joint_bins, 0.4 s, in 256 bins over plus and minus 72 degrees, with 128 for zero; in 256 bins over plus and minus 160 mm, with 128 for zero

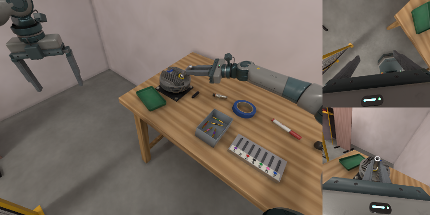R joints 60 59 -69 78 -32 31 -90, 786 -332 165, 64 72 -28, 77 -61 17, 19. L joints 99 36 -86 88 97 -99 52, 663 225 270, 0 0 -100, 0 -100 0, 128. Torso joints 696. Camera 135 -21 622, 67 -17 -72, -24 -97 0

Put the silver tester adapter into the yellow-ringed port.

127 127 129 127 128 128 127 0 128 128 128 128 128 128 128 255 128
